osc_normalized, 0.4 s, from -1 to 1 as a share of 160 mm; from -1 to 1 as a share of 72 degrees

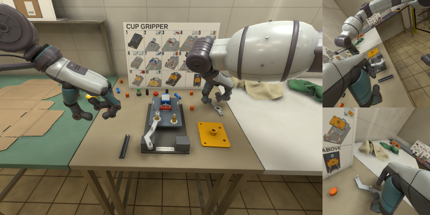R 807 -216 19, 5 2 -100, 26 -97 0, 13, tips 24 34 133, 26 81 135, 9 55 93. L 583 187 114, 0 0 -100, -17 98 0, 12, tips 24 -36 133, 26 -81 135, 9 -55 93. Base. Camera 266 2 391, 80 2 -60, 2 -100 0

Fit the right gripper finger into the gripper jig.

[0.017, 0.000, -0.123, 0.000, 0.000, 0.000, 0.78, 0.000, 0.000, 0.000, 0.000, 0.000, 0.000, 0.000, 0.000, 0.000, 0.000, 0.000, 0.000, 0.000, 0.000, 0.000, 0.80, 0.000, 0.000, 0.000, 0.000, 0.000, 0.000, 0.000, 0.000, 0.000, 0.000, 0.000, 0.000]
